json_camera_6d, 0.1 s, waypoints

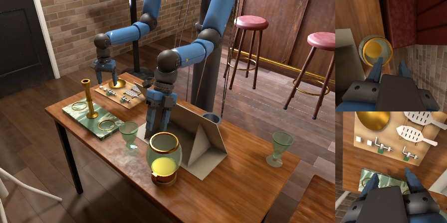R -318 -156 1350, -2 80 60, 98 13 -14, 74. L -39 52 869, -19 97 17, -81 -5 -58, 46. Base. Camera 1551, 2 -80 -59
{"right": {"position": [-0.318, -0.156, 1.350], "rotation": [0.188, -0.584, 0.789, 0.982, 0.126, -0.141], "gripper": 0.074}, "left": {"position": [-0.039, 0.052, 0.869], "rotation": [0.552, 0.249, -0.796, -0.813, -0.053, -0.580], "gripper": 0.046}, "base": [0.000, 0.000, 0.000]}

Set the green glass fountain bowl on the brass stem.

{"right": {"position": [-0.318, -0.156, 1.350], "rotation": [0.188, -0.584, 0.789, 0.982, 0.126, -0.141], "gripper": 0.074}, "left": {"position": [-0.042, 0.063, 0.873], "rotation": [0.539, 0.221, -0.813, -0.824, -0.064, -0.564], "gripper": 0.046}, "base": [0.000, 0.000, 0.000]}
